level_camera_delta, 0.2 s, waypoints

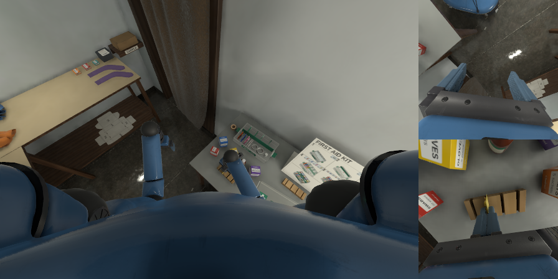R 108 886 251, -1 100 0, 68 1 -73, 5. L -259 742 333, -1 100 4, -100 -1 -3, 94. Base. Camera 938, 0 88 47, 100 0 0

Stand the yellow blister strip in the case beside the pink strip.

R500472500500500500501 L500500500 B500500500
